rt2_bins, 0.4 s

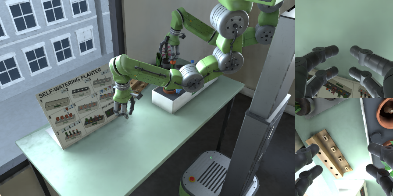R 505 14 1044, 20 10 -98, -95 26 -17, 70, tips 19 -43 147, 18 43 146, -18 43 147, -18 -43 146. L 344 519 1000, 0 0 -100, -28 96 0, 16, tips 19 16 147, 18 -16 146, -18 -16 147, -18 16 146. Base. Camera -309 1069 1744, 54 -58 -61, -73 -68 0

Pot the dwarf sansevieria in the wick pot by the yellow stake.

0 159 111 128 115 136 184 114 128 128 128 128 128 128 128 128 128 128 128 128 128 128 128 128 128 128 223 128 128 128 128 128 128 128 128 128 128 128 128 128 128 128
